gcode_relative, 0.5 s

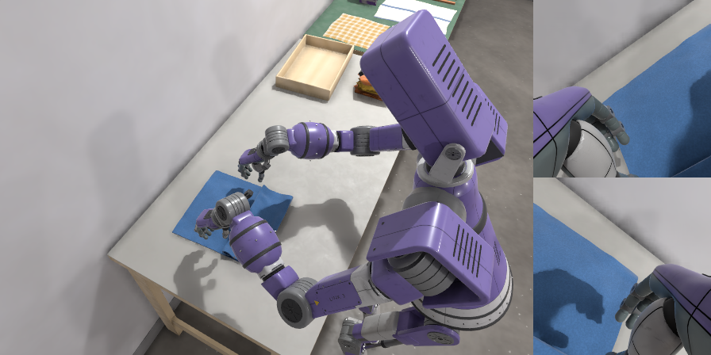R 565 -117 80, -12 0 -99, 99 -1 -12, 36, tips 15 21 124, 21 72 125, 4 73 125, -12 72 121. L 566 128 79, -12 0 -99, -99 1 12, 36, tips 15 -21 124, 21 -72 125, 4 -72 125, -13 -72 121. Base. Camera 167 597 1091, 27 -56 -78, -90 -43 0

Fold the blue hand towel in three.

T1 G91 G1 X28.5 Y0.4 Z7.9 A0.3 B-1.9 C0.0 S36.0
T2 G91 G1 X27.5 Y0.2 Z7.9 A0.2 B-1.6 C0.0 S35.9
